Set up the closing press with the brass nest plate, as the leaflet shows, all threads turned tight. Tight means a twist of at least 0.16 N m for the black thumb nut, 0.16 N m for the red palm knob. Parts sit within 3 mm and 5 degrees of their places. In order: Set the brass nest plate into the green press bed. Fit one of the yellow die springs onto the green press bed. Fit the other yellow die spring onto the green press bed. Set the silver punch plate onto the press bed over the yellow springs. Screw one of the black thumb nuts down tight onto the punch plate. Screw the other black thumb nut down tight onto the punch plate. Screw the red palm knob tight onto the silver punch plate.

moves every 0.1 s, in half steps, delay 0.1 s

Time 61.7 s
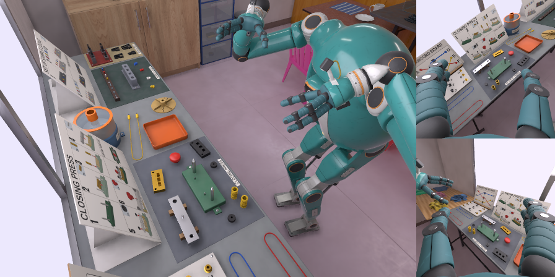C546 R526600454465507407406492534126t500425646i512574647m488574647e539660547 L550612380413549497516534593126t500575645i512426647m488426647e631631333

hold
R502490501 L502492501
R506472501499500502500e505472503 L504472500499500502500e506478501
R508450502500500504500e514452507 L506452501500500504500e514458503
R508438502e521440508 L508440502e521442503
R504448500500500500500e525446508 L504448500500500500500e524440505
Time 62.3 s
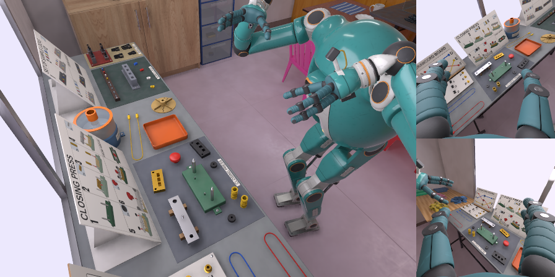C546 R527591454465506407407490534126t500425646i512574647m488574647e540654547 L551604380412547497515534593126t500575645i512426647m488426647e632626333

R500454500e529452510 L500452500e529438505
R496466500e535460510 L497466501e533442505
R492486498502500496500e543474512 L494484499499500497500e538448505
R487506498500500496500e536492509 L490504497500500496500e529466505
R489514499500500496500 L492512498
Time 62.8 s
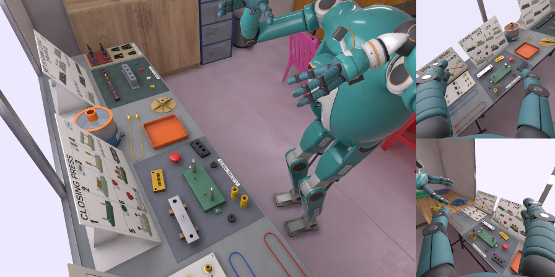C546 R527582454465507406407490534126t500425646i512574647m488574647e548641550 L551593380412548497516535592126t500575645i512426647m488426647e641610335

R492514498 L494512499502500496500
L500496500
hold
E499502
E489519
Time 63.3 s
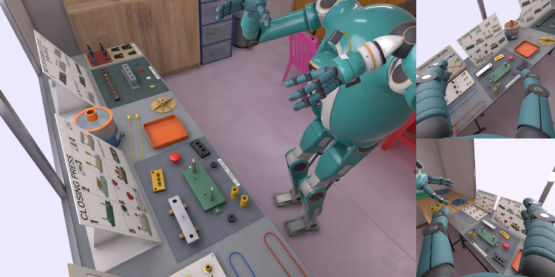C546 R526584453465507406406492534126t500425646i512574647m488574647e551642550 L550596380413549497516534593126t500575645i512426647m488426647e642609335

E473547
E455577
E446594
E448590
E463565
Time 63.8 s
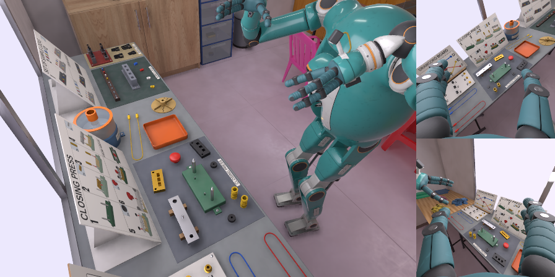C546 R526584454465507407406492534126t500425646i512574647m488574647e550642550 L550596380413549498516534593126t500575645i512426647m488426647e642609335

hold
hold
hold
hold
hold
hold
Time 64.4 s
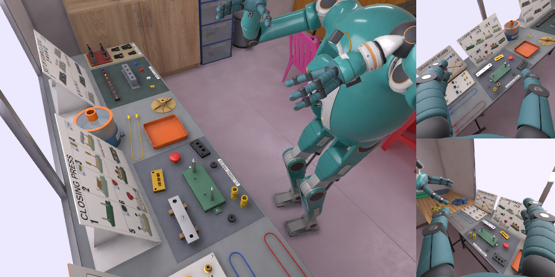C546 R526584454465507407406492534126t500425646i512574647m488574647e550642550 L550595380413549498516534593126t500575645i512426647m488426647e642609335

hold
B504501503
B514503511
B526506521
B538510530
B548513537
B556515543
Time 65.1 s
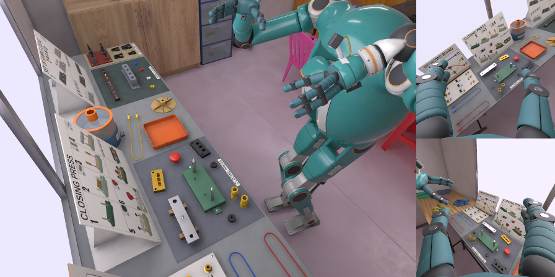C546 R519583444470507405405492529126t500425646i512574647m488574647e537642541 L547595371413549492511534593126t500575645i512426647m488426647e641609331

B560516547
B562517548
B560517548
B556516545
B550514540
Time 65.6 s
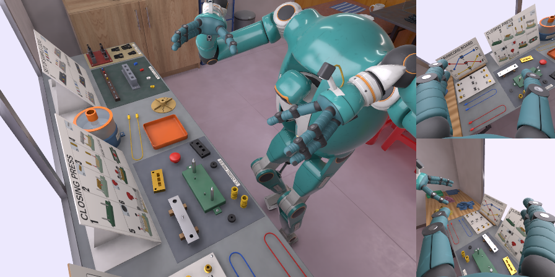C546 R496584407487507401401492512126t500425646i512574647m488574647e498642507 L536596341416549478495534594126t500575645i512426647m488426647e636609318

B542511533
B531508525
B519504515
hold
hold
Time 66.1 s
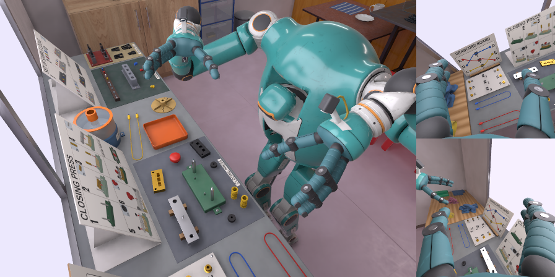C546 R485584381499507400400492501126t500425646i512574647m488574647e477642481 L533596320419549469485533593126t500575645i512426647m488426647e635609309

hold
hold
hold
hold
hold
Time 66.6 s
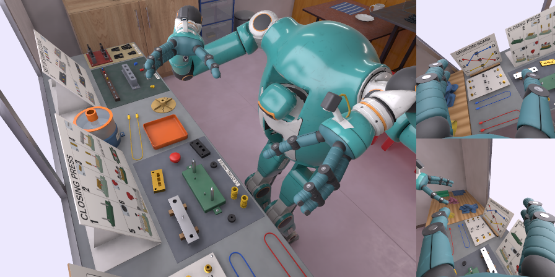C546 R486584382498507400400492501126t500425646i512574647m488574647e477642481 L534596321419549469484534593126t500575645i512426647m488426647e635609309

hold
hold
hold
R497510501504500500500t500505500i500495500m500495500
R494522503509498500500t500512500i500488500m500488500
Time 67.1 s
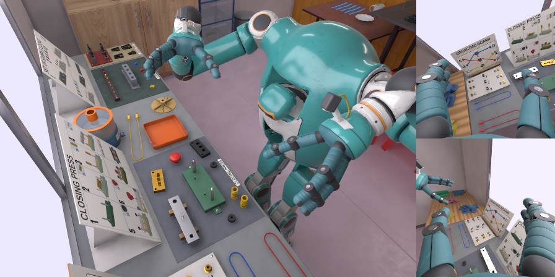C546 R486584382498507400400492501126t500425646i512574647m488574647e477642481 L534595321419549469484534593126t500575645i512426647m488426647e635609309

R487542507518498501500
R480560507524498502500t500510499i500490499m500490499
R475576509530498503500t500507499i500489499m500489499
R474584510535496503500t500506500i500489500m500489500
R473588512537496503500t500506500i500488500m500488500
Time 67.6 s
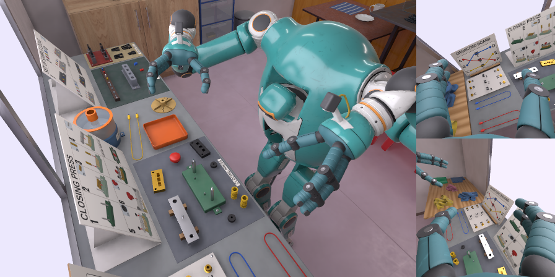C546 R482597384500525403400491498101t500440645i512558647m488558647e476642487 L534595321419549469484534593126t500575645i512426647m488426647e635609309

R472588509537496503500t500506500i500487500m500487500
R472588509536496502500t500507500i500488500m500488500
R472588509536496502500t500508500i500489500m500489500
R472588509537496503500t500509500i500495500m500495500
R472588509537496503500t500509500i500496500m500496500
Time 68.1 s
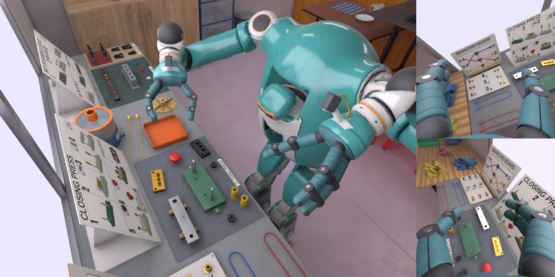C546 R475622387503555417401490491075t500449645i512541647m488541647e475639492 L534595321419549469484534593126t500575645i512426647m488426647e635609309

R472588509536496504500t500509500
R473588508536496504500t500499500i500497500m500497500
R473588508535498503500t500509499i500490499m500490499
R473590508536498502500t500501500i500499500m500499500
R472588509537496503500t500512499i500494499m500494499
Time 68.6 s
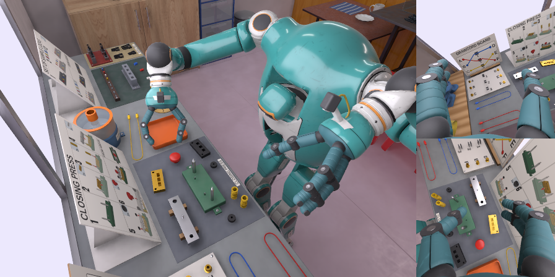C546 R467646390503580440402492484061t500457645i512535646m488535646e475637489 L534595321419549468484534593126t500575645i512426647m488426647e635608309

R473588508536496504500t500501500i500504500m500504500
R475590509535496503500
R473590508535496503500
R473590508537496503500
R474588506536498504500
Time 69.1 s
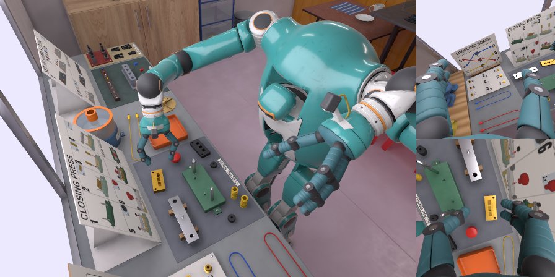C546 R460671393502595470403496478055t500463645i512535646m488535646e475637481 L534595321419549468484534593126t500575645i512426647m488426647e635608309

R475582507532498504500
R478570506529496502500
R484550505520498502500
R492530502512500502500
R496516503
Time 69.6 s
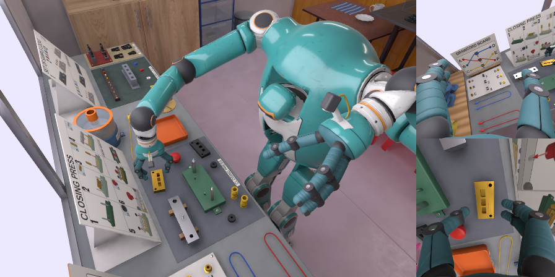C546 R454691395501600497403500475056t500462645i512536646m488536646e478637467 L534595321419549468484534593126t500575645i512426647m488426647e635608309

hold
hold
hold
R501506498t500502500i500499500m500499500
R505516496500498500500t500508499i500494500m500494500
